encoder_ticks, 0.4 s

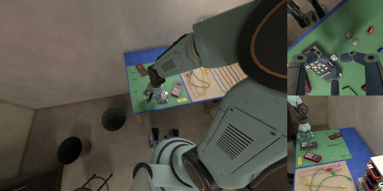R joints -27 12 130 -10 30 -3, 299 160 38, 0 -1 -100, 79 62 -1, 25, tips 0 -20 133, 18 11 133, -18 10 133. Torso joints 217. Base. Camera 35 213 619, 41 2 -91, 5 -100 0
1743,2188,3523,1932,2387,2017,25,0,-20,133,18,11,133,-18,10,133,217,0,0,2048

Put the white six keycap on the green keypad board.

1654,2248,3483,1913,2373,2171,25,0,-20,132,17,10,133,-18,10,133,217,0,0,2048
